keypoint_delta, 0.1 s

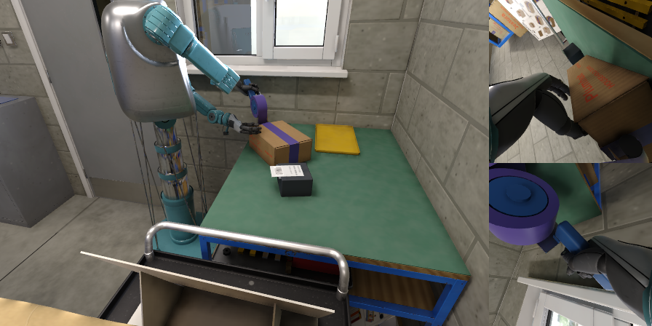R 71 336 1416, 97 -26 1, 23 86 46, 0, tips 44 75 98, 20 38 99, 4 36 68. L 46 475 1171, 99 9 6, -7 7 100, 70, tips 15 -4 124, 21 -89 125, 4 -89 125. Base. Camera 1409, -1 49 87, 100 3 0

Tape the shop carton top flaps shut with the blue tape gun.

R508496486501505497500505498t495512489i499492493m498505495 L500506501500503494499503503t511499500i501500501m500500500 B500500500
